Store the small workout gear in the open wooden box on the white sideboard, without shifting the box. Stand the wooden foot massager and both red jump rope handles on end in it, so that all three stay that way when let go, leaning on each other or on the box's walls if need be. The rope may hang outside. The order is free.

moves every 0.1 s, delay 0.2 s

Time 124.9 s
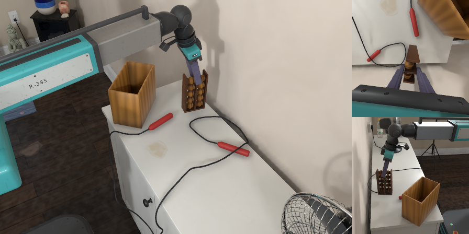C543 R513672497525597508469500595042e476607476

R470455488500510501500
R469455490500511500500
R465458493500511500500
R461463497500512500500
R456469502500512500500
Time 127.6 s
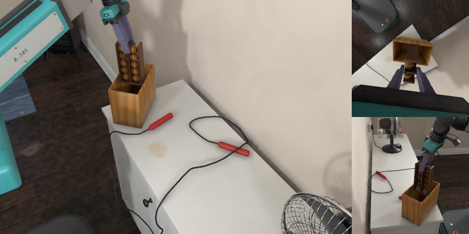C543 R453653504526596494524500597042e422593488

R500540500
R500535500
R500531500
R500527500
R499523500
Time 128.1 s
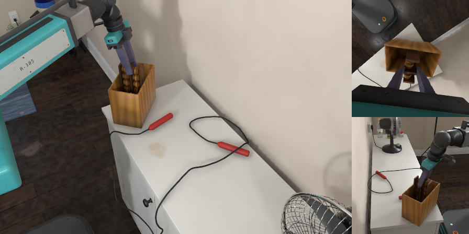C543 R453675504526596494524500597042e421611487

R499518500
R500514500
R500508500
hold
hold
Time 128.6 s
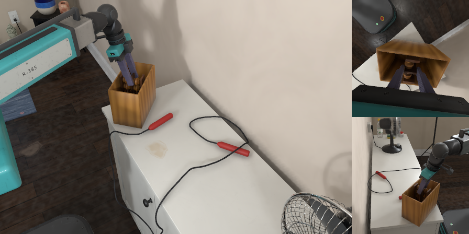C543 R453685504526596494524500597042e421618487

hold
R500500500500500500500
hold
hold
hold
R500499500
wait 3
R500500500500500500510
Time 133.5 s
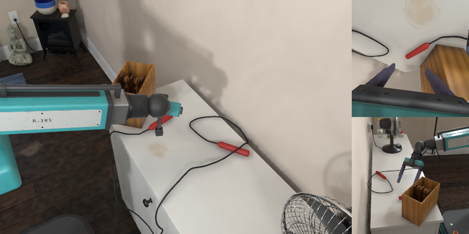C543 R485702481507568573401495514105e458650421

R499506497
hold
R500500500500500500500
hold
hold
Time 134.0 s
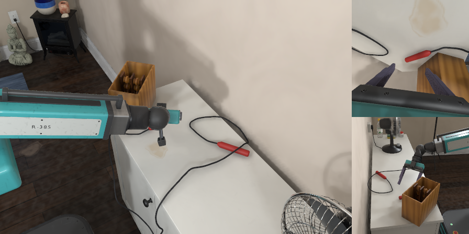C543 R485706479506564576400500508105e458653419

R496507500502501500500
R493515501505502500500
R493520501506502499500
R494521500505502499500
R495521500503501500500
R497519500
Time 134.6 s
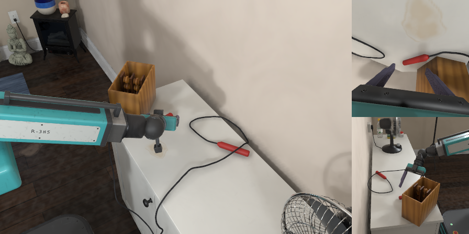C543 R482713480509558581401501511105e454663416

R499516500
R499512500500500500500
R499507500
hold
hold
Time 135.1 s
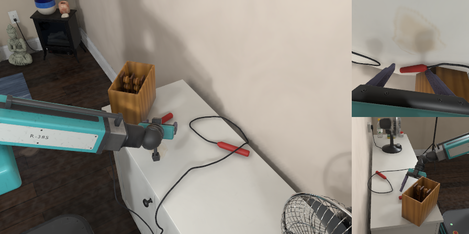C543 R481721480509557582401500511105e453670416

hold
R500500500500500500460
R500500500500500500460
R500500500500500500460
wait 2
R500500500500500500460
R500500500500500500460
R500500500500500500460
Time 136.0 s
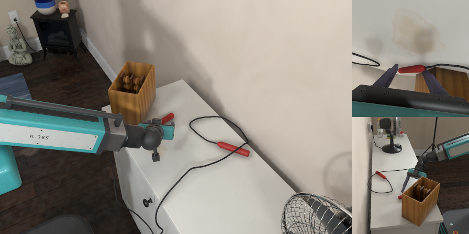C543 R481721480509557581401500511065e453670416

R500500500500500500460
R500500500500500500460
R500500500500500500468
hold
hold
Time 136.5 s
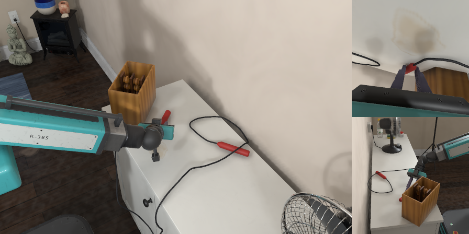C543 R481721480509557582401500511024e453670416

hold
hold
hold
hold
hold
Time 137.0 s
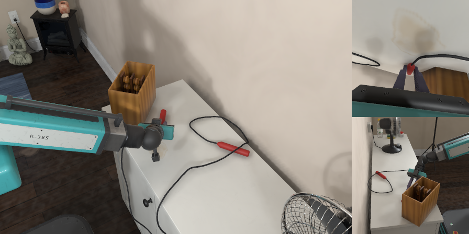C543 R481721480509557582401500511024e453670416

hold
hold
hold
hold
hold
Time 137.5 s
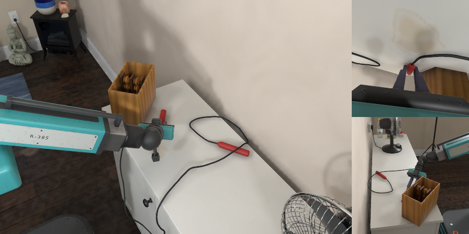C543 R481721480509557582401500511024e453670416

hold
hold
hold
R501498500
R504488501
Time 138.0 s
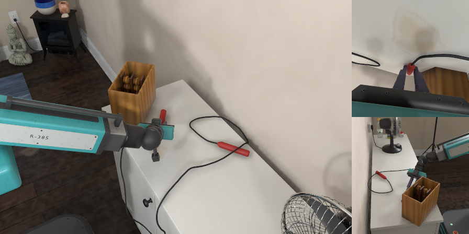C543 R481721480509557582401500511024e453670416

R506475502498500500500
R508464504494500500500
R508459506490501500500
R507457507486501500500
R506457507484501499500
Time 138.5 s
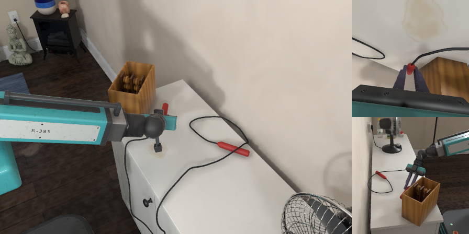C543 R484707481509564576401501511024e455654420

R506457507483501499500
R506457507483501500500
R506457507483501500500
R505457507482500500500
R502459506482500500500
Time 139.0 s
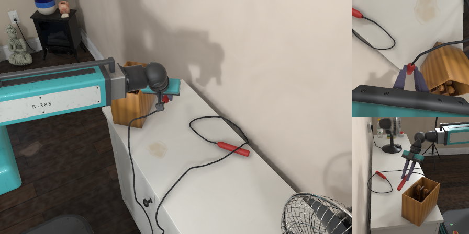C543 R487684485511584553401506512024e457624437

R498461505482501500500
R492466504481501499500
R487469503481501499500
R482474502482501500500
R477478500482501500500
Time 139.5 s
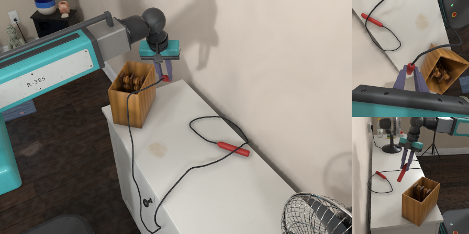C543 R484665487513597521401511511024e455601458

R473483499482501500500
R469487499482500500500
R468491498484500500500
R468494498486501500500
R469496497487501501500
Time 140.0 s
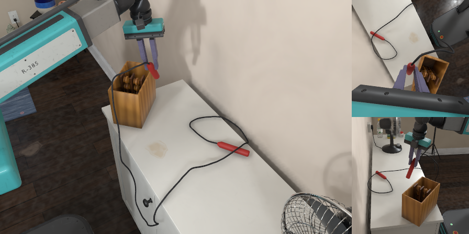C543 R470656487514598490401515508024e443592476

R471498497488501501500
R475499498490500501500
R479500499492500500500
R487500499
R495500499498500501500
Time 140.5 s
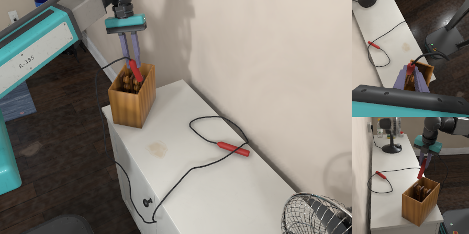C543 R456655486514595471402516506024e431594487

hold
hold
hold
hold
hold
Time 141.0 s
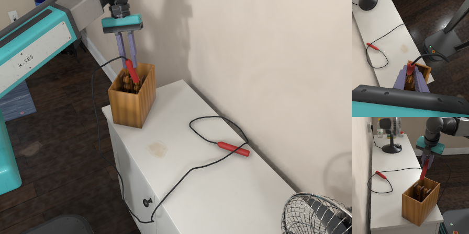C543 R454655485513594469401516506024e431594487

hold
hold
hold
hold
hold
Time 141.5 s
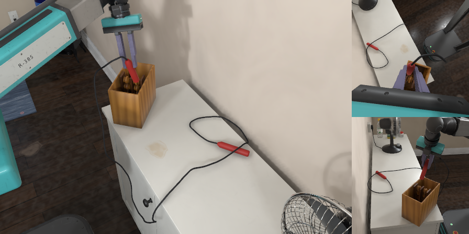C543 R454655485513594469401516506024e431594487

hold
hold
hold
hold
hold
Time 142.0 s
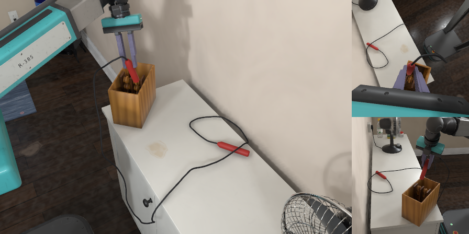C543 R454655485513594469401516506024e431594487

hold
hold
hold
hold
R499512501500502500500
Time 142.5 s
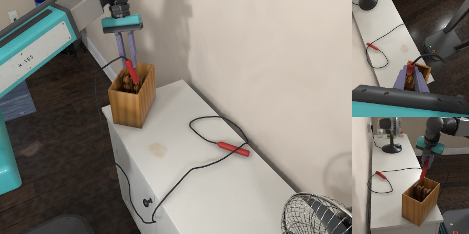C543 R454655485513594469401516506024e431594487

R497525502500503501500
R496534503499503501500
R496537503499503501500
R497538503500503501500
R497538503500503501500
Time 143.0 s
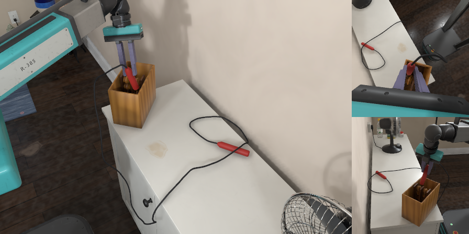C543 R453668486511594467402515510024e431605489

R498538503500502501500
R498538502500501501500
R499537501501501501500
R501535501502502499500
R502531500503503498500
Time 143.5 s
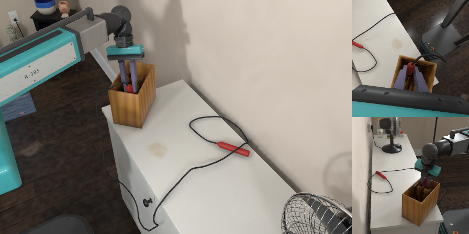C543 R452689487508594467402513514024e432622490

R502527499504504497500
R503522498504504497500
R503518499504503498500
R502511499503502499500
hold
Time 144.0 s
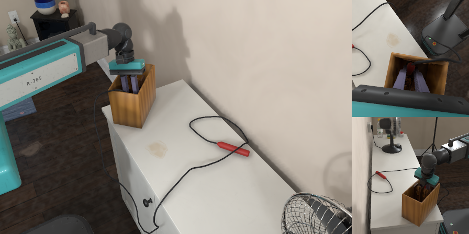C543 R453702487510595472404516521024e431633487

hold
hold
hold
hold
hold
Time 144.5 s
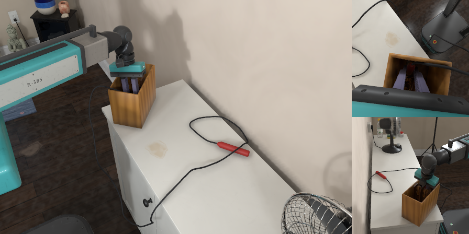C543 R453702487510596473404516522024e431633486

hold
hold
hold
hold
hold
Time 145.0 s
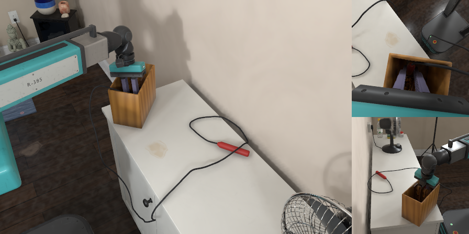C543 R453702487510596473404516522024e431633486

hold
hold
hold
hold
hold
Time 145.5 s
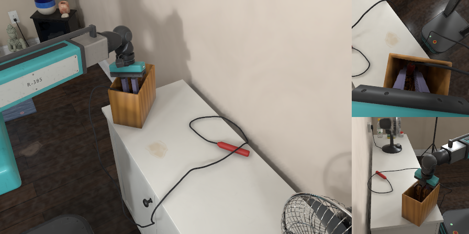C543 R453702487510596473404516522024e431633486

hold
hold
hold
hold
hold
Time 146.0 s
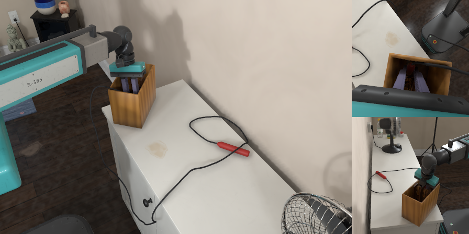C543 R453702487510596473404516522024e431633486

hold
hold
hold
hold
hold
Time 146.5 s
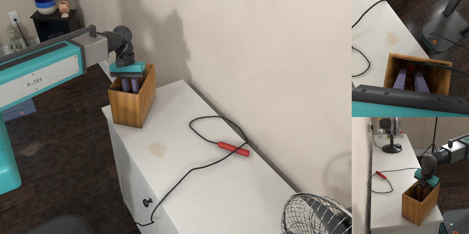C543 R453702487510596473404516522024e431633486

hold
hold
hold
hold
hold
hold
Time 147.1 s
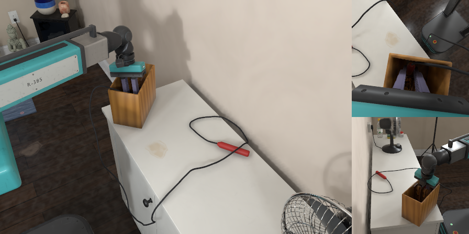C543 R453702487510596473404516522024e431633486

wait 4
R500500500
hold
hold
hold
R500500500500500500500
hold
hold
hold
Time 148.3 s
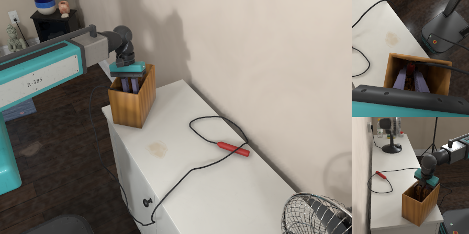C543 R453702487510596473404516522024e431633487

hold
R500500500500500500510
R500500500500500500506
hold
hold
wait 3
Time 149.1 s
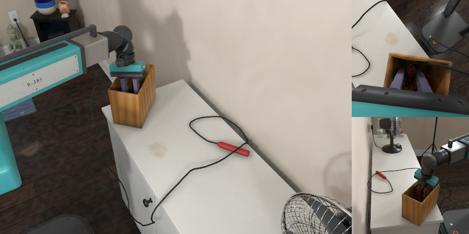C543 R453702487510596472404516522031e431633487

hold
hold
hold
hold
hold
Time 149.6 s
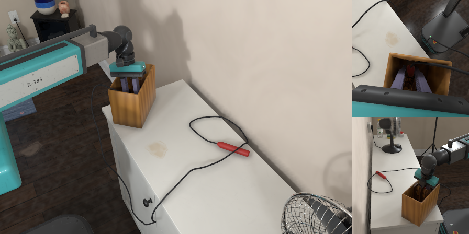C543 R453702487510596473404516522030e431633487

hold
hold
hold
hold
hold
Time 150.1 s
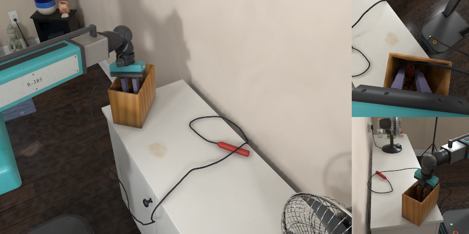C543 R453702487510596473404516522030e431633487

hold
hold
hold
hold
hold
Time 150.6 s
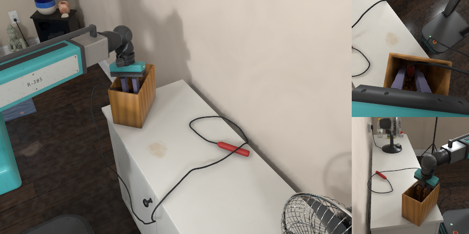C543 R453702487510596473404516522030e431633487

hold
R499490502500500500504
R498479505
R497468509
R497460509
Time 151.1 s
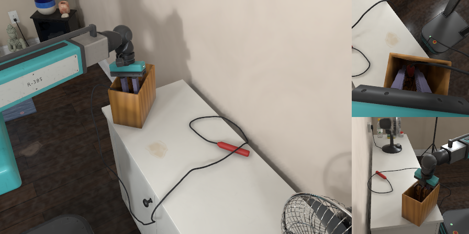C543 R453700488510596473404516522030e431629487

R500452507
R505450502501500499500
R519459493503504496500
R533472486505508492500
R542490482507511490500
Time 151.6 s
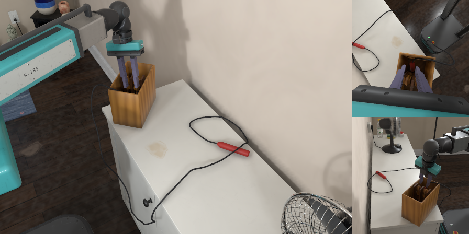C543 R454677491511596474404517522034e432610488

R544504481508513489500
R544512481508514489500
R543514482508513489500
R541514483508513488500
R540515484508514488500
